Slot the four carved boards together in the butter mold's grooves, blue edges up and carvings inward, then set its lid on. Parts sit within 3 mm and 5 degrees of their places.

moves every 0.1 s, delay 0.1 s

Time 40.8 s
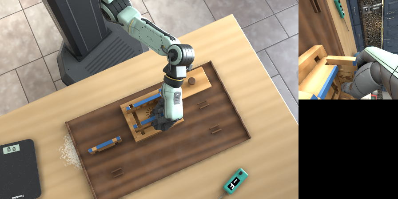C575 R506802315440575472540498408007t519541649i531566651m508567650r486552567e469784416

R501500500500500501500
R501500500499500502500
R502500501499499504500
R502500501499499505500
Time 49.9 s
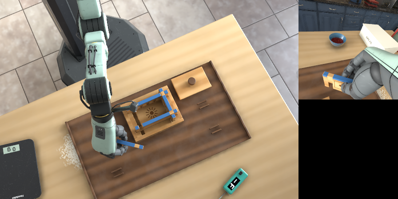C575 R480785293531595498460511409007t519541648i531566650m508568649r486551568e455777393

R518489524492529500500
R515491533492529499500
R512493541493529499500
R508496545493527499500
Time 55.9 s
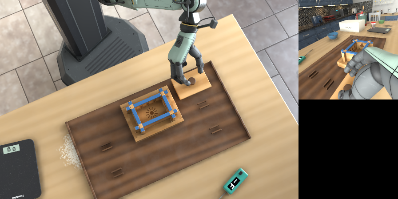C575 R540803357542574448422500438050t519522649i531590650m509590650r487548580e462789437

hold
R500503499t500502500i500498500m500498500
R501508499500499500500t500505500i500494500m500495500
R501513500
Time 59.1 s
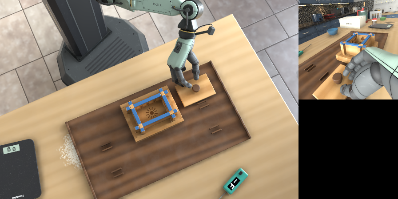C575 R540814356542574448422500437031t519532649i531582650m508583650r487548579e459790438

R500499498
R501499497
R502499495
R503500493
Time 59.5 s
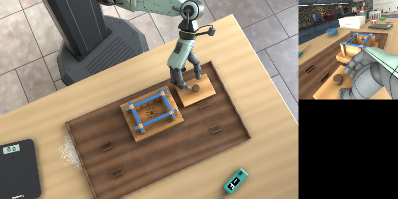C575 R540813354542574448422500438042t519526649i531587650m508587650r487548579e460790437

R505501492
R506501492
R507501493
R506501493
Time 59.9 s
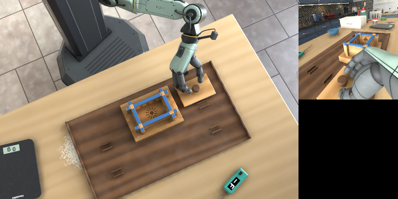C575 R543814351542575448422500438042t519526649i531587650m508587650r487548579e463789436

R504501495500501499500
R502501497
R501501498500500500500
hold
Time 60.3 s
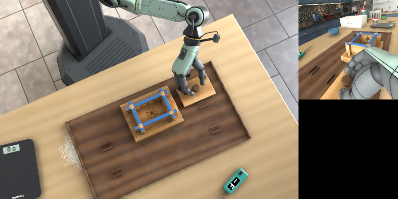C575 R544814349542574448421500438042t519526649i531587650m508586650r487548579e465789435

hold
Rt500504500i500498500m500499500
Rt500507500i500494500m500495500
hold
Rt500505500i500494500m500495500
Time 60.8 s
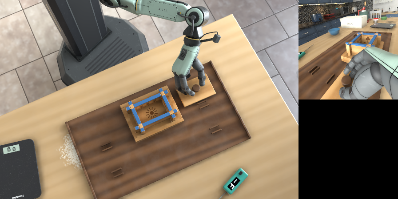C575 R544814349542574448421500438032t519532649i531582650m508583650r487548579e465789435

Rt500505500i500494500m500495500
Rt500505500i500494500m500495500
Rt500505500i500494500m500495500
Rt500502499i500498499m500499499
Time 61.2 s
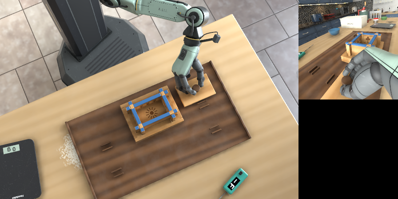C575 R544814349542574448422500438024t519535649i531576651m509579650r487548579e465789435

Rt501507498i499496499m499498499r500500499
Rt501511497i499495498m499496498r500500496
Rt501511497i499494498
Rt501511497m500495498r500500496
Rt501510498m500496499r500500497
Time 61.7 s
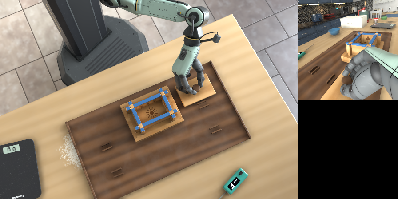C575 R544814349542574448422500438022t519536649i531576650m508579649r487549575e465789435

Rt501508498i499495499r500500497
Rt501507498m500497499r500501497
Rr500501497
R500497500r500501497
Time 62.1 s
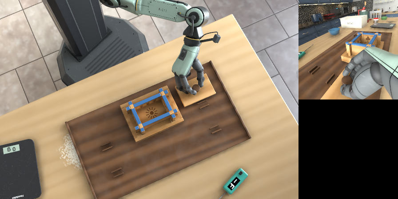C575 R544814349542574448422500438022t520536649i531576650m508578649r487549571e465789435

R500492500r500501497
R500482499
R500473498t501508498r500501498
R500462494499499500500
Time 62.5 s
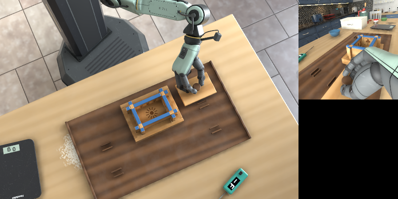C575 R544807349542574448422501438022t519536649i531576650m508578649r487551568e466788434

R497455489t501510497r500501499
R488453481499499499500t501511497i499494498m500496499
R476458475499499499500
R462472474
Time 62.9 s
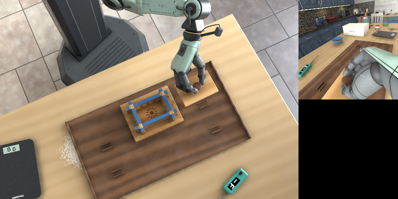C575 R539788341543573448423500436022t519536648i531576650m508579649r487552567e469787430

R451485474500500500500t502511498
R446494477
R445498479500501500500
R450501482
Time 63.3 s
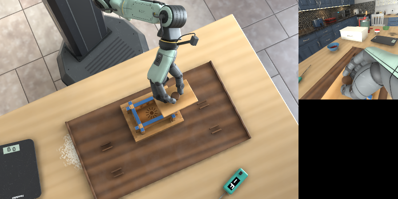C575 R516784330544574449423501436022t519536649i531576650m508579649r487552567e458789431

R458503485
R472508490499501501500
R484513494
R494513498
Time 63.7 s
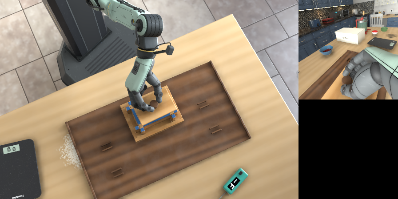C575 R503787325543574449423501436022t519536649i531576650m508579649r487552567e452790434

R499508500
R500504501500501500500
hold
hold
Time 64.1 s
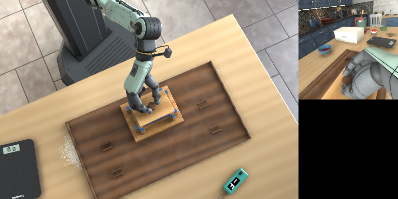C575 R502789325543574448422501437022t519536649i531576650m508579649r487552567e451791435

hold
R500501500501501500500
R500503499502501500500
R500506499502501500500
R499508500502501500500t503511497
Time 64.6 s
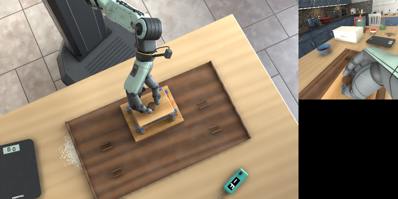C575 R502791325542575449422502438022t519536649i531576650m508579649r487552567e452791434

R499508500
R500508500501501500500
R500506500
R500504500
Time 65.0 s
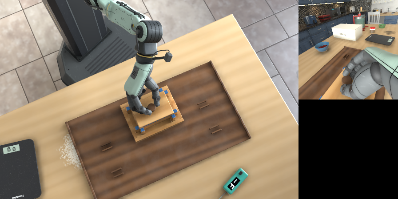C575 R502794325541576450421503439022t519537649i531576650m508579649r487552567e451791434

hold
hold
hold
Rt501505498i500497499m500498499
Rt500499500i500499500m500499500
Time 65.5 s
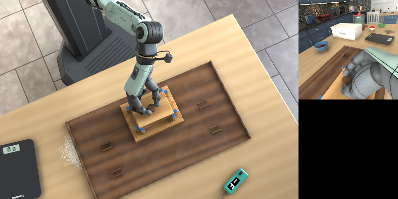C575 R502795325541576450421503439023t519536648i531576650m509579649r487552567e451791435

Ri500501500m500501500
hold
Rt501500500i500502500m500502500
Rt500499500m500502500
Rt500495500i500505500m500505500r500500501
Rt500491500i500508500m500508500r500498506
Rt500490500i500510500m500510500r500497508
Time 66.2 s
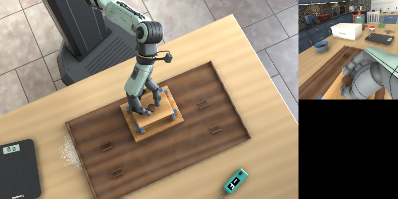C575 R502795325541576450421503439032t519531649i531581650m509584649r487551568e451791435

Rm500506500r500497508
Rr500499506
Rm499501501r500500504
R500498500
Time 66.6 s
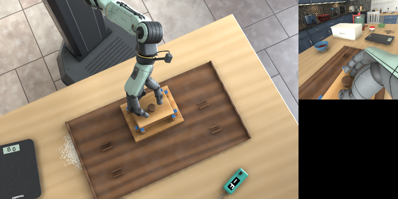C575 R502795325541576450421503439048t519523649i531589650m509591649r487548578e451791435

R500495500r500500501
R500488500r500500501
R500480500m500499500
R498471506m500498500
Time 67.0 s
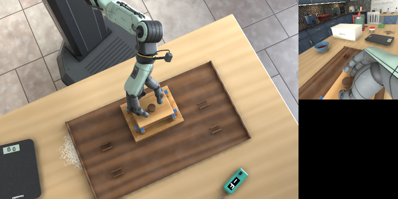C575 R502791325541576450421503439049t519523649i531589650m508592650r487548579e453790433

R493464516
R489464523500500501500
R487467527
R488474525
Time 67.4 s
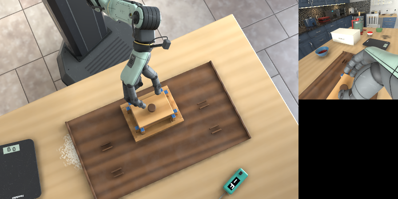C575 R498776332541576449421502439048t519523649i531590650m508590650r487548580e454790432

R490481519
R494488512
R497493507
R498496504
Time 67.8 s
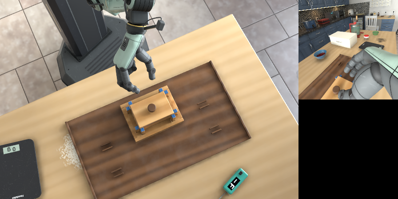C575 R495768340541576449421502439048t519523649i531590650m508590650r487548580e454790433

hold
hold
hold
hold
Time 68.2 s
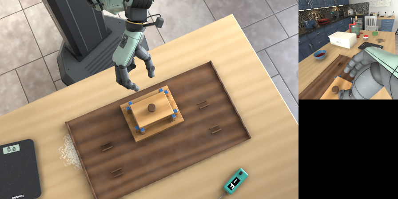C575 R494768341541576450421502439048t519523649i531590650m508590650r487548580e454790433

hold
hold
hold
hold
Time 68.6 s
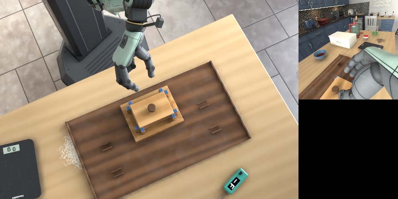C575 R494768341541576450421502439048t519523649i531590650m508590650r487548580e454790433

hold
hold
hold
hold
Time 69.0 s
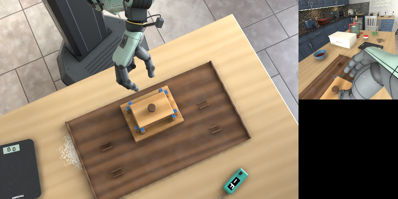C575 R494768341541576450421502439048t519523649i531590650m508590650r487548580e454790433

done
